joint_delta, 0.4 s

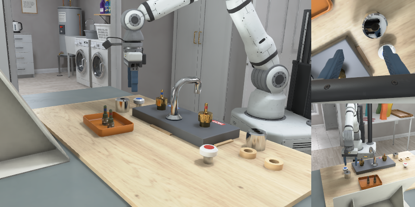R joints -4 28 89 0 64 3, 623 45 910, -1 0 -100, 2 -100 0, 68. Torso joints 359. Camera 765 1055 1117, -21 -94 -26, -98 21 3

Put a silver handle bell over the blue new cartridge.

R525545449499502310500
